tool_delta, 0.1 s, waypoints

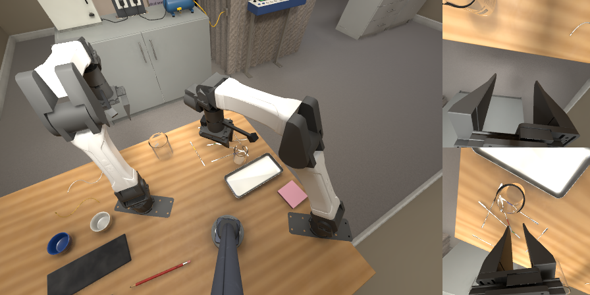R 29 534 380, 6 99 10, -37 12 -92, 26. L -389 501 460, -2 100 1, -90 -1 -44, 75. Camera 1453, 0 83 56, 100 0 0

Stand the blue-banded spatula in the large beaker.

R488502509504507450499 L500500500500500501500
